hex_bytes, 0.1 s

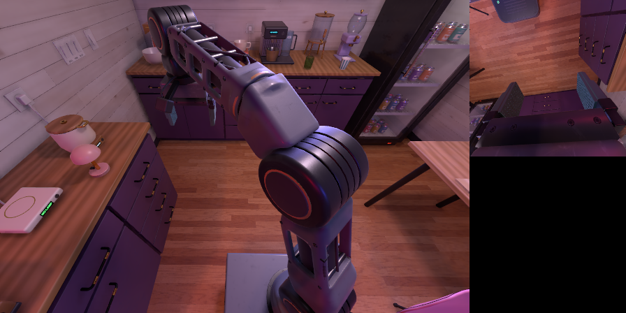R -110 263 385, 0 100 0, -100 0 2, 94. Base. Camera 776, 0 73 68, 100 0 0

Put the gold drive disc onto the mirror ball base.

8008008008008008000009827FA782
